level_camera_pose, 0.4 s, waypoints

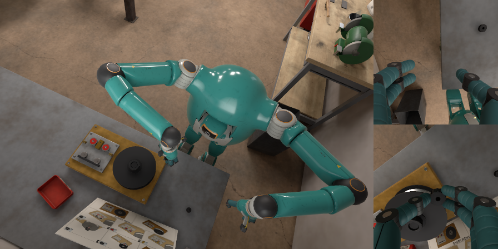R 38 879 262, 0 100 0, 61 0 -80, 15, tips 0 -15 145, 12 16 146, -12 17 146. L 344 888 44, -1 100 -1, -87 0 49, 62, tips 0 40 146, 12 -39 146, -12 -39 147. Base. Camera 1103, 13 89 43, 99 -14 0
R510720316500600500561500420015t500500500i500500500m500500500 L586722261499600499413500549062t500500500i500500500m500500500 B500500500

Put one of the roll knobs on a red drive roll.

R480725324500600500590500456000t500523489i500482493m500480492 Lm500499500
